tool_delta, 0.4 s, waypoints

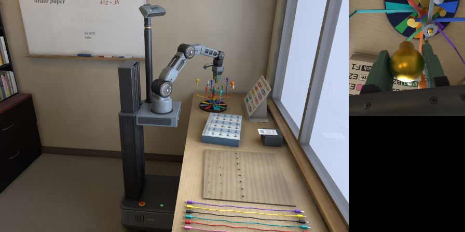R 346 625 2180, 0 100 0, -27 0 96, 43. Base. Camera 896, 0 40 92, 100 -1 0

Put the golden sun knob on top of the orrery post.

R492543528500500480490 B500500500
